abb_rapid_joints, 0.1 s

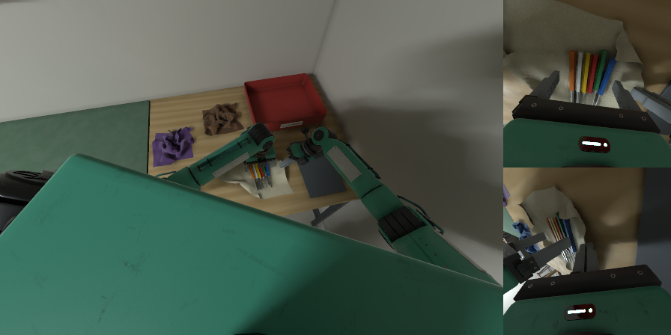R joints 38 12 -56 63 79 -76 1, 547 18 27, -32 56 -77, 38 -66 -64, 2. L joints 20 16 -41 94 25 -99 70, 502 115 36, -1 0 -100, 49 -87 -1, 100. Torso joints 788. Base. Head 18 62. Camera 116 20 780, 44 15 -88, 31 -95 0
T_ROB_R: MoveAbsJ [38.1,12.5,-56.1,63.4,78.6,-76.2,1.0], vmax, fine, tool0;
T_ROB_R: g_MoveTo 1.6;
T_ROB_L: MoveAbsJ [19.9,16.0,-40.9,94.0,25.3,-99.2,70.4], vmax, fine, tool0;
T_ROB_L: g_MoveTo 100.0;
Set_torso [788.0];
Set_base [0.0,0.0,0.0];
Set_head [18.0,62.0];

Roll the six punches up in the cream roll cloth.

T_ROB_R: g_MoveTo 0.9;
T_ROB_L: MoveAbsJ [19.9,15.8,-41.0,93.4,25.0,-98.7,70.4], vmax, fine, tool0;
Set_head [17.9,62.0];
